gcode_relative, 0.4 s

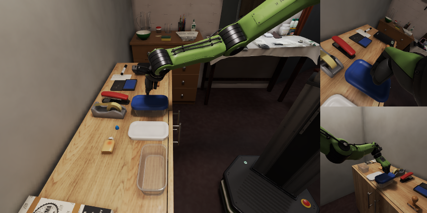R 436 -593 906, 17 -9 -98, -61 -79 -3, 0, tips 25 48 83, 17 54 126, 6 44 76, -10 40 69. Camera 795 -100 1327, -51 -58 -64, -74 67 -3

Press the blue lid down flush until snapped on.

G91 G1 X0.2 Y-0.2 Z-1.4 A-1.0 B0.0 C5.8 S0.0
M100 (thumb) -3.0 -1.1 -2.3
M100 (index) 0.1 -4.7 -1.9
M100 (middle) -0.1 -0.3 -1.3
M100 (ring) 0.3 0.1 -2.0
